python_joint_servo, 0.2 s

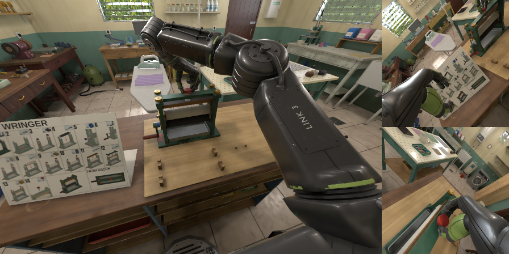R joints 115 5 -106 50 82 -113 111, 597 -145 283, 1 0 -100, 21 -98 0, 27, tips 15 26 124, 24 68 125, 6 68 125, -10 43 56, -22 42 51. L joints 131 82 -84 119 103 -94 26, 352 331 340, 0 0 -100, -97 26 0, 40, tips 14 -20 124, 24 -74 126, 7 -75 125, -10 -40 66, -22 -40 59. Torso joints 431. Base. Head -16 42. Camera 103 -21 527, 71 -20 -67, -27 -96 0
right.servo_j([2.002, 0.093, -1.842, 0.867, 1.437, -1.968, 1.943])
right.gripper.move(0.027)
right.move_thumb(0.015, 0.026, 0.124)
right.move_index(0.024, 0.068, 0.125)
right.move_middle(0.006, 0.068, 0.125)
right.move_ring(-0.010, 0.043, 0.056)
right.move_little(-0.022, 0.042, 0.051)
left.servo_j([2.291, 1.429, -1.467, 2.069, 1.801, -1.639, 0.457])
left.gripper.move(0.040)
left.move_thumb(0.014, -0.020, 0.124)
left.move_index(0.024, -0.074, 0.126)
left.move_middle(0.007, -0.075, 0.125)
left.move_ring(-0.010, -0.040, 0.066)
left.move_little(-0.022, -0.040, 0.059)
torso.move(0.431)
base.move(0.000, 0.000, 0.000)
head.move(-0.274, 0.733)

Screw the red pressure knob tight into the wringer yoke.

right.servo_j([1.999, 0.088, -1.842, 0.858, 1.439, -1.968, 1.936])
right.gripper.move(0.025)
right.move_middle(0.006, 0.069, 0.125)
right.move_ring(-0.010, 0.042, 0.056)
left.servo_j([2.290, 1.430, -1.468, 2.068, 1.801, -1.638, 0.455])
left.move_thumb(0.015, -0.019, 0.124)
left.move_ring(-0.010, -0.040, 0.065)
left.move_little(-0.021, -0.040, 0.059)
